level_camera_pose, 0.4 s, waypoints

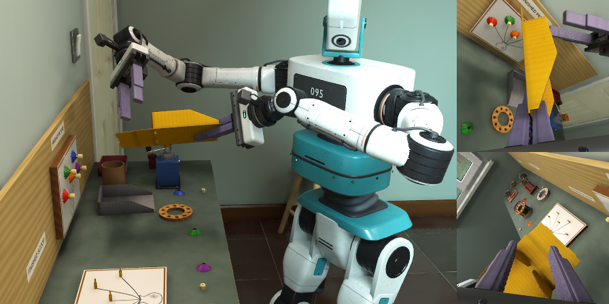R -226 317 1233, 17 50 -85, -55 76 34, 53. L -62 381 1223, -78 44 44, -13 -81 58, 1. Base. Camera 657, 1 33 94, 100 -2 0
R443579558517550415445576534053 L485595556422544544487419558001 B500500500

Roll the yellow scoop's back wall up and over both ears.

R441582563525547415434572521050 L492594556429540557490413548000
